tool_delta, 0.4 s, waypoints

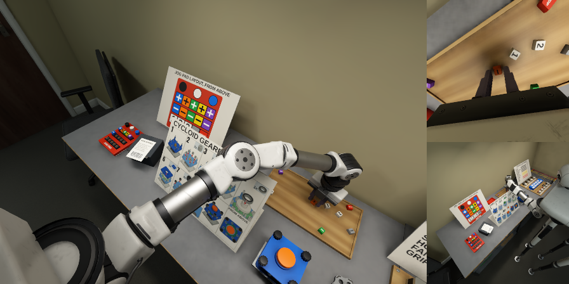R 411 696 334, 0 100 -1, 60 -1 -80, 25. Base. Camera 727, 2 74 67, 100 -2 0

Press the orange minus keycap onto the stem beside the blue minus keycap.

R500500508500500500484 B500500500
